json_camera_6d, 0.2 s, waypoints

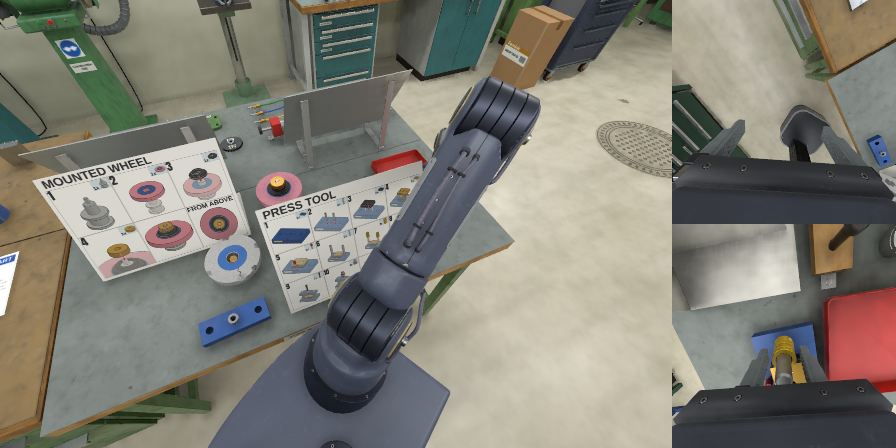R 287 -70 871, 0 58 82, -31 -78 55, 44. L -602 408 216, 0 58 82, 23 -79 56, 110. Base. Head -52 55. Camera 739, 0 -58 -82
{"right": {"position": [0.287, -0.070, 0.871], "rotation": [-0.951, 0.253, -0.178, -0.309, -0.776, 0.550], "gripper": 0.044}, "left": {"position": [-0.602, 0.408, 0.216], "rotation": [-0.974, -0.188, 0.129, 0.228, -0.795, 0.562], "gripper": 0.110}, "base": [0.000, 0.000, 0.000], "head": [-0.902, 0.954]}

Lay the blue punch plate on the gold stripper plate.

{"right": {"position": [0.287, -0.073, 0.867], "rotation": [-0.951, 0.255, -0.176, -0.310, -0.774, 0.553], "gripper": 0.044}, "left": {"position": [-0.602, 0.407, 0.216], "rotation": [-0.974, -0.188, 0.130, 0.228, -0.795, 0.562], "gripper": 0.110}, "base": [0.000, 0.000, 0.000], "head": [-0.893, 0.953]}
